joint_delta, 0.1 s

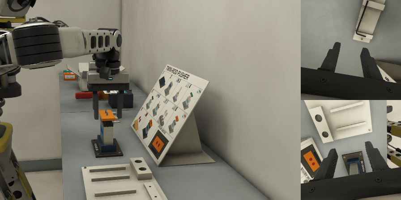R joints 116 70 -108 129 -79 89 -32, 332 -259 175, 0 1 -100, -100 1 0, 54. L joints 105 63 -105 118 -85 85 -36, 384 256 142, 0 0 -100, 100 0 0, 40. Torso joints 433. Base. Camera 193 -1206 436, 26 94 -22, 97 -26 3

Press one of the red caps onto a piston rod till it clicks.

R492603497487465534394500 B500500500
